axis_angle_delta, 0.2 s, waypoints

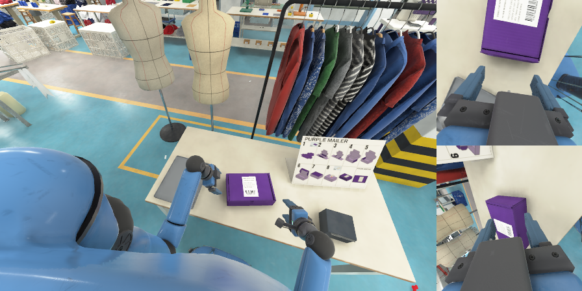R 414 -187 159, 65 25 -72, -67 -25 -70, 60. L 438 146 146, 23 -35 -91, -93 -35 -10, 94. Camera 102 26 882, 59 21 -78, 33 -94 0

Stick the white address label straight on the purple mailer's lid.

done
